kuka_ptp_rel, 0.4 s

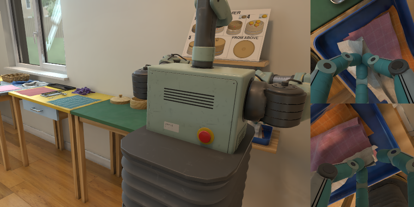R joints 95 26 -98 97 -137 97 14, 587 -117 105, 34 -7 -94, -82 -51 -26, 17, tips 0 -5 146, 28 16 147, -11 6 148. L joints 97 20 -101 96 -134 96 51, 580 73 107, 34 7 -94, 94 1 34, 2, tips 0 8 147, 7 -5 146, -8 -5 146. Torso joints 290. Base. Camera -583 -230 484, 81 52 -28, 55 -84 3

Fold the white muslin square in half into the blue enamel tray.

R: PTP_REL {A1 -0.87, A2 -1.04, A3 -0.15, A4 -3.37, A5 -0.35, A6 -1.61, A7 -1.15}
R: GRIP(2.3)
L: PTP_REL {A1 -0.83, A2 -0.64, A3 -0.13, A4 -3.18, A5 -0.12, A6 -1.43, A7 -1.62}
L: GRIP(0.0)
